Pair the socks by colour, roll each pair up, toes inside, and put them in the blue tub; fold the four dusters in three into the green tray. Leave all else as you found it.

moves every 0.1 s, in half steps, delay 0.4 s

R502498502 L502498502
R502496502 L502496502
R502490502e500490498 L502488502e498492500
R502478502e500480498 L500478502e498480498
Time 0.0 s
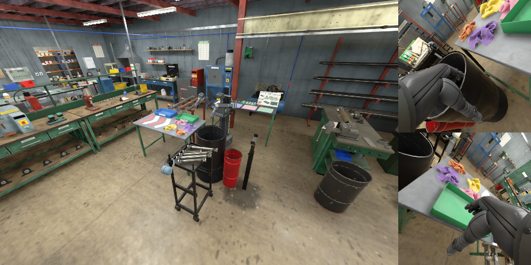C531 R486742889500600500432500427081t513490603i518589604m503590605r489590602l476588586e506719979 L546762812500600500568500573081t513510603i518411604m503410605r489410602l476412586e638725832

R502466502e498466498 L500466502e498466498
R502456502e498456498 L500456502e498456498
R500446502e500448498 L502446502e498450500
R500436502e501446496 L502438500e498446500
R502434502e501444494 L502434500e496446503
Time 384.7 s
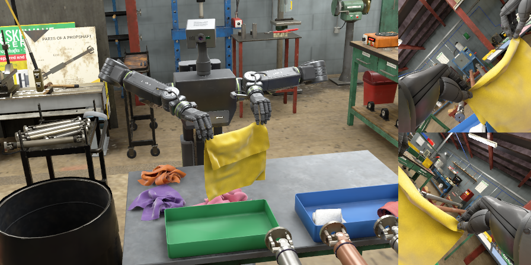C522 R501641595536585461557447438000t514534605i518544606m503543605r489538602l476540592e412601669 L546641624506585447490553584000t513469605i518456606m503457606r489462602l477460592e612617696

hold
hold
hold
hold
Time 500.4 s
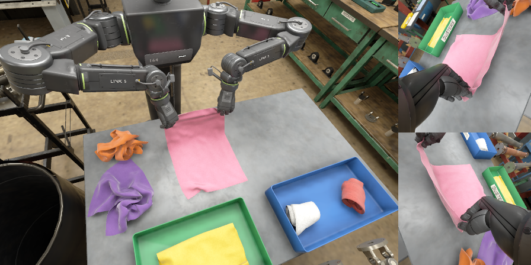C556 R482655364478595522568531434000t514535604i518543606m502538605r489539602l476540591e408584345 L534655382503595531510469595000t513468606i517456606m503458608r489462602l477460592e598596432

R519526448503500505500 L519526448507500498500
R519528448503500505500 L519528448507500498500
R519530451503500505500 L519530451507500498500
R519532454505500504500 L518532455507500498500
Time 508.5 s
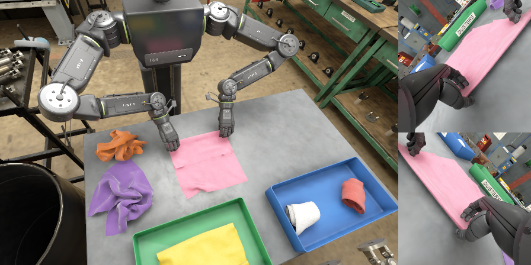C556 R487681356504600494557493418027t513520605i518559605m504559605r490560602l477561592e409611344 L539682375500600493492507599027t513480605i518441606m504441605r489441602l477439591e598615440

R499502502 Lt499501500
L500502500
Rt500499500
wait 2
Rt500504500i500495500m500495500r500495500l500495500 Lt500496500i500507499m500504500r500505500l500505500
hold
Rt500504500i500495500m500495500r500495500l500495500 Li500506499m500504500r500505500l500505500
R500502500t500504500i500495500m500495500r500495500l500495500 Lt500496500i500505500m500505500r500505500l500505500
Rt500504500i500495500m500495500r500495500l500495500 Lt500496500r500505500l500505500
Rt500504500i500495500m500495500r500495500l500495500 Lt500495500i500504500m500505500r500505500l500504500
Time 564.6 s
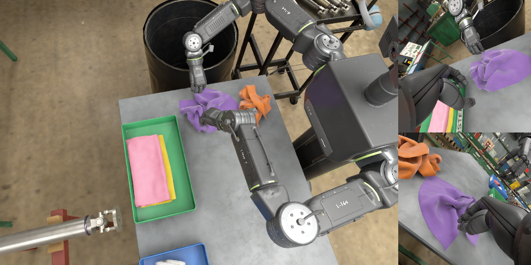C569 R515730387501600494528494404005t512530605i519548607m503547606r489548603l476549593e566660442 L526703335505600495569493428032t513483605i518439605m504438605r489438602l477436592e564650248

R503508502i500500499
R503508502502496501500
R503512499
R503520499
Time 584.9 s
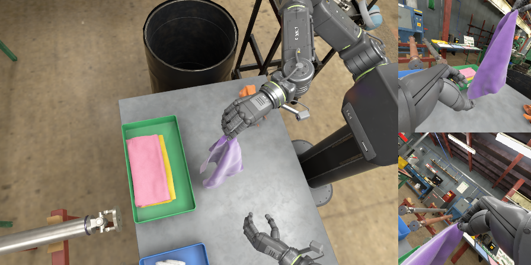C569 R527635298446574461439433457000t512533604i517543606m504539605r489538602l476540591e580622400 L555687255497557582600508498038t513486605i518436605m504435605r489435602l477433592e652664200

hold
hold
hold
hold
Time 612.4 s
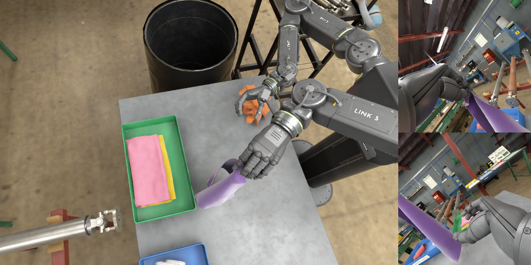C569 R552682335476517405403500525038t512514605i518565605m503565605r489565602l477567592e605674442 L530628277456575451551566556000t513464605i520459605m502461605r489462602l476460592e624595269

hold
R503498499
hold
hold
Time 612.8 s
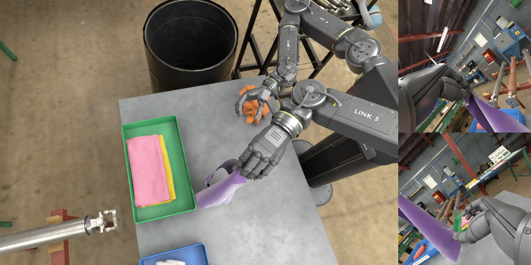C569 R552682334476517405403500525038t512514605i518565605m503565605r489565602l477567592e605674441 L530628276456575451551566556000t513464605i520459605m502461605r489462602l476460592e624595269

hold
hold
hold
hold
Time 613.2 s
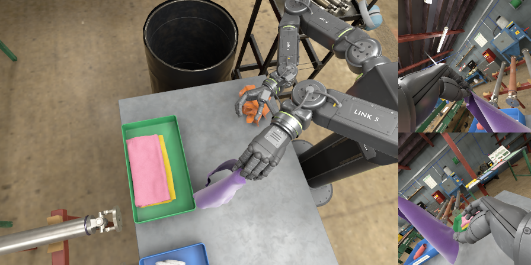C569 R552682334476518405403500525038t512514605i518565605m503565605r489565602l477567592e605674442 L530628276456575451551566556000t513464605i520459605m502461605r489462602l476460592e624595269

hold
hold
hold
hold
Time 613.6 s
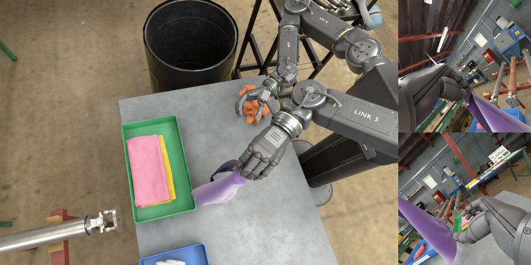C569 R552682334476518405403500525038t512514605i518565605m503565605r489565602l477567592e605674442 L530628276456575451551566556000t513464605i520459605m502461605r489462602l476460592e624595269

hold
hold
hold
hold
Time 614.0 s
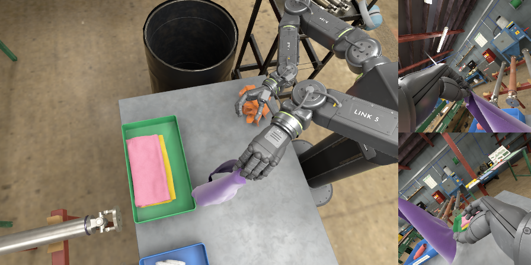C569 R552682334476518405403500525038t512514605i518565605m503565605r489565602l477567592e605674442 L530628276456575451551566556000t513464605i520459605m502461605r489462602l476460592e624595269

hold
hold
hold
hold
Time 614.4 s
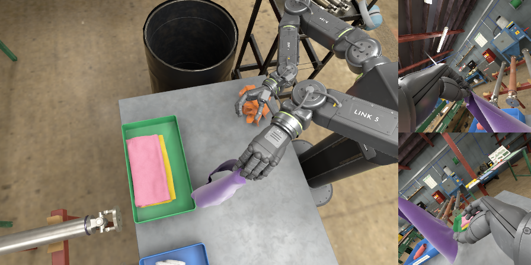C569 R552682334476518405403500525038t512514605i518565605m503565605r489565602l477567592e605674442 L530628276456575451551566556000t513464605i520459605m502461605r489462602l476460592e624595269

hold
hold
hold
hold
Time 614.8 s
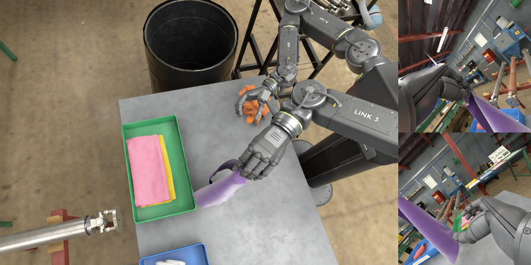C569 R552682334476518405403500525038t512514605i518565605m503565605r489565602l477567592e605674442 L530628276456575451551566556000t513464605i520459605m502461605r489462602l476460592e624595269

hold
hold
hold
hold
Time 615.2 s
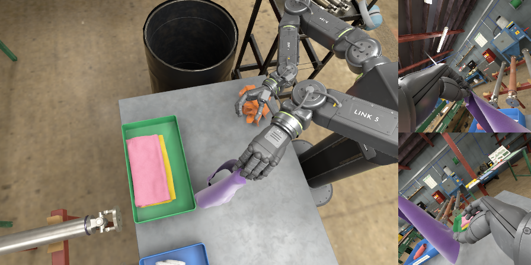C569 R552682334476518405403500525038t512514605i518565605m503565605r489565602l477567592e605674442 L530628276456575451551566556000t513464605i520459605m502461605r489462602l476460592e624595269

hold
hold
hold
hold
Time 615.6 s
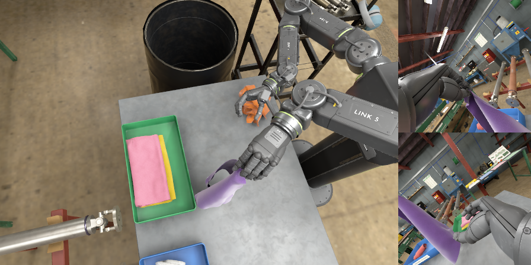C569 R552682334476518405403500525038t512514605i518565605m503565605r489565602l477567592e605674442 L530628276456575451551566556000t513464605i520459605m502461605r489462602l476460592e624595269

hold
hold
hold
hold
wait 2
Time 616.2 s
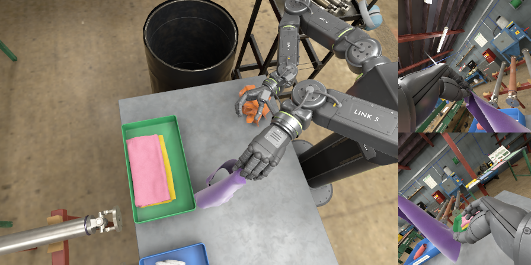C569 R552682334476518405403500525038t512514605i518565605m503565605r489565602l477567592e605674442 L530628276456575451551566556000t513464605i520459605m502461605r489462602l476460592e624595269

hold
hold
hold
hold
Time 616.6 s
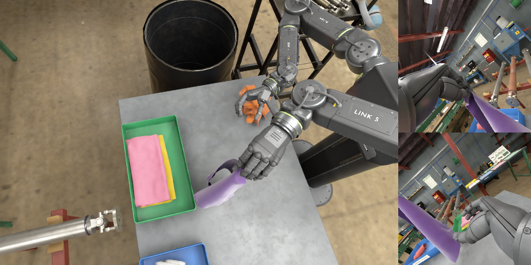C569 R552682334476518405403500525038t512514605i518565605m503565605r489565602l477567592e605674442 L530628276456575451551566556000t513464605i520459605m502461605r489462602l476460592e624595269

hold
hold
hold
hold
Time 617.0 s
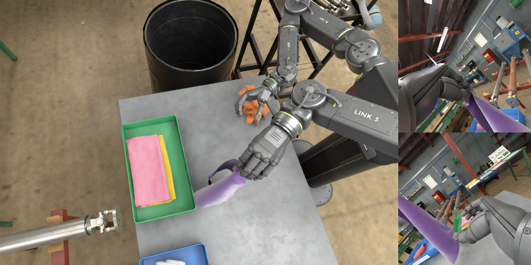C569 R552682334476518405403500525038t512514605i518565605m503565605r489565602l477567592e605674442 L530628276456575451551566556000t513464605i520459605m502461605r489462602l476460592e624595269

hold
hold
hold
hold
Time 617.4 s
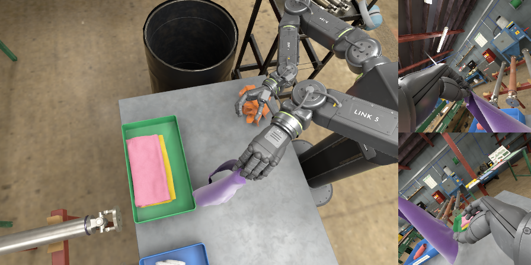C569 R552682334476518405403500525038t512514605i518565605m503565605r489565602l477567592e605674442 L530628276456575451551566556000t513464605i520459605m502461605r489462602l476460592e624595269

hold
hold
hold
hold
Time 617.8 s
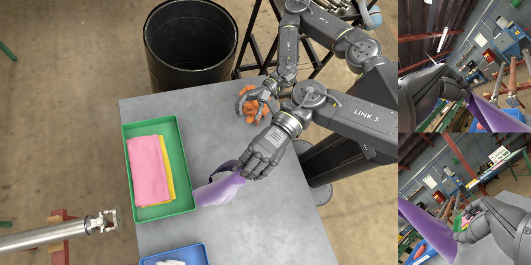C569 R552682334476518405403500525038t512514605i518565605m503565605r489565602l477567592e605674442 L530628276456575451551566556000t513464605i520459605m502461605r489462602l476460592e624595269

hold
hold
hold
hold
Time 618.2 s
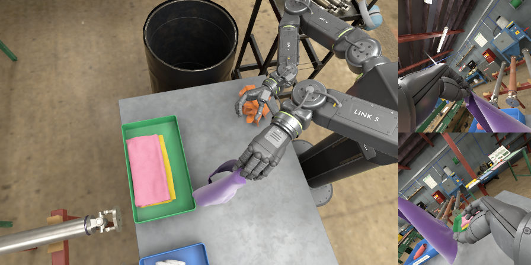C569 R552682334476518405403500525038t512514605i518565605m503565605r489565602l477567592e605674442 L530628276456575451551566556000t513464605i520459605m502461605r489462602l476460592e624595269

hold
hold
hold
hold
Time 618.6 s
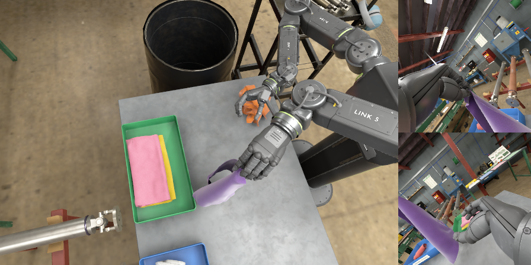C569 R552682334476518405403500525038t512514605i518565605m503565605r489565602l477567592e605674442 L530628276456575451551566556000t513464605i520459605m502461605r489462602l476460592e624595269

hold
hold
hold
hold
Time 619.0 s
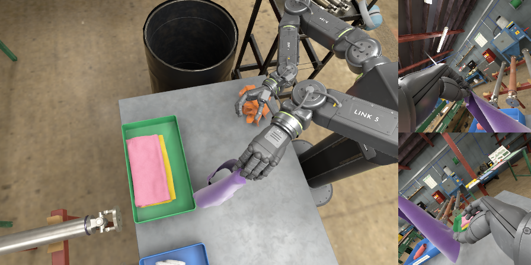C569 R552682334476518405403500525038t512514605i518565605m503565605r489565602l477567592e605674442 L530628276456575451551566556000t513464605i520459605m502461605r489462602l476460592e624595269

hold
hold
hold
hold
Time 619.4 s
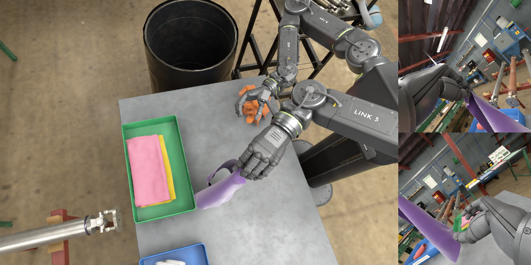C569 R552682334476518405403500525038t512514605i518565605m503565605r489565602l477567592e605674442 L530628276456575451551566556000t513464605i520459605m502461605r489462602l476460592e624595269

hold
hold
hold
R508502477502504501500t500502500r500497500l500497500
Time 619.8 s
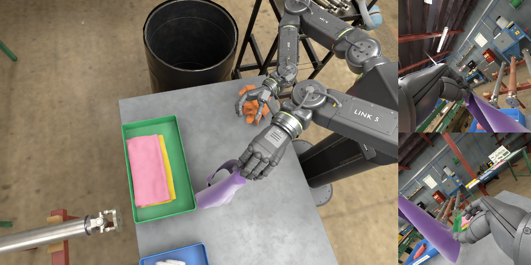C569 R552682334476518405403500525038t512514605i518565605m503565605r489565602l477567592e605674442 L530628276456575451551566556000t513464605i520459605m502461605r489462602l476460592e624595269

R514506452502508501500t501507499i500498500m500499500e460556455
R519508429499514502500t500503500m500498500r500498500e448592426
R523510417500516500500t500503500m500499500r500499500e446608403
R527510410500518500500t500508499i500496500m500497500e453620381
R528512404500520500500t500501500i500499500m500499500e467628360
R529512400500522500500t500497500i500499500m500499500e486632341
R528512397499522502500e512630327
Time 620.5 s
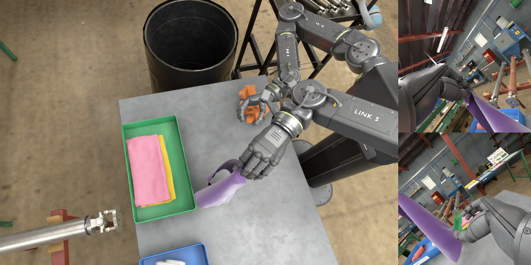C569 R553683328472518406404500528033t513518604i518564605m503564605r489563602l477564592e600682436 L530628276456575451551566555000t513464605i520459605m502461605r489462602l476460592e624596269

R527512396499522502500e555634314
R521514397500524500500e586622311
R508512398498526499500e589588322
R496512402500526500500e572548340
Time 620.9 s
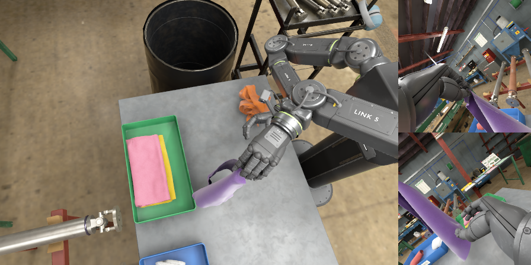C569 R557685313462518409408499539029t513520604i518561605m503562605r489562602l477564592e593703413 L530628276456575451551566556000t513464605i520459605m502461605r489462602l476460592e624595269

R485510405500524500500e553518363
R478510412500520500500e526496386
R474508422499518502500
R476506434499516502500
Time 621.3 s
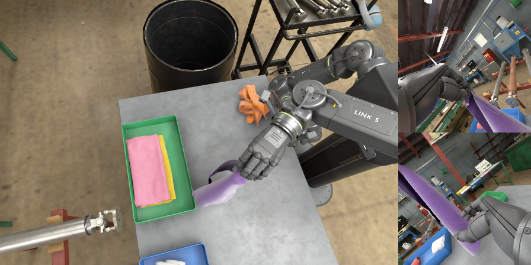C569 R559688295449518416414500551032t513517604i518561605m503562605r489562602l477564592e604724381 L530628276456575451551566556000t513464605i520459605m502461605r489462602l476460592e625595269

R483502456
hold
hold
hold
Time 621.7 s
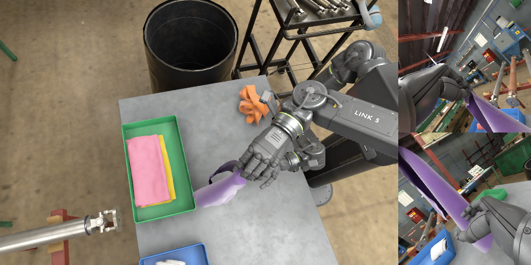C569 R556690280439518423422500562032t513517604i518561605m503562605r489562602l477564592e610725360 L530628276456575451551566556000t513464605i520459605m502461605r489462602l476460592e624595269

R501498503500500500500
hold
hold
hold
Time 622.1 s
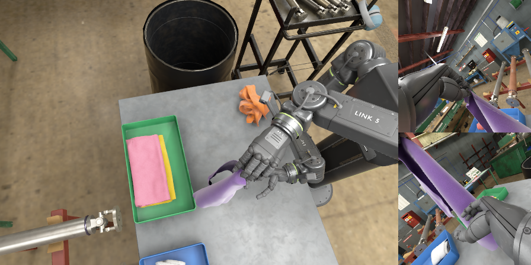C569 R553690274435518426425500566032t513517604i518561605m503562605r489562602l477564592e610723354 L530628276456575451551566556000t513464605i520459605m502461605r489462602l476460592e624595269

hold
hold
hold
hold
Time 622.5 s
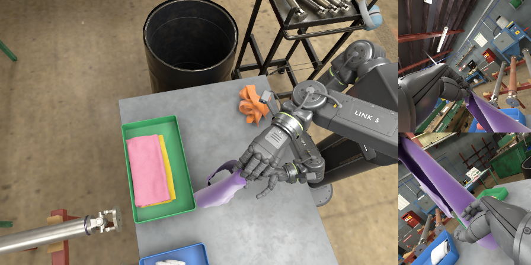C569 R553690274435518426425500566032t513517604i518561605m503562605r489562602l477564592e610723354 L530628276456575452551566556000t513464605i520459605m502461605r489462602l476460592e624595269

hold
hold
hold
hold
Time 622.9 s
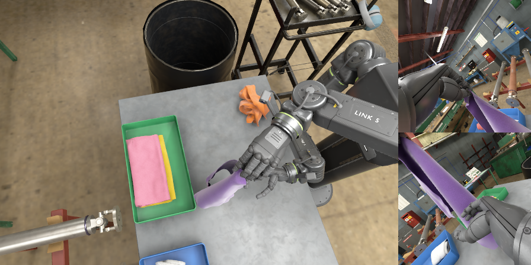C569 R553690274435518426425500566032t513517604i518561605m503562605r489562602l477564592e610723354 L530628276456575451551566556000t513464605i520459605m502461605r489462602l476460592e624595269

hold
R501498498
R499496490
R496494481
R490490475e486484477
R486488474e479478477
R480488480e472478484
